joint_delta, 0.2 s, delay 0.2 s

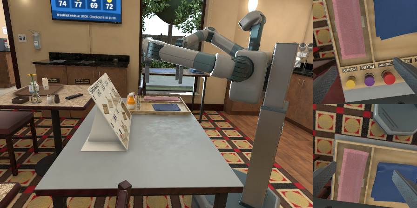R joints 119 12 -109 103 -65 73 43, 524 21 181, 0 0 -100, -63 77 0, 128. L joints 101 27 -92 76 99 -96 -91, 705 170 182, -1 0 -100, -63 77 0, 128. Torso joints 616. Base. Camera -183 1322 448, 54 -79 -30, -81 -58 5

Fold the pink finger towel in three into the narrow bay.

done
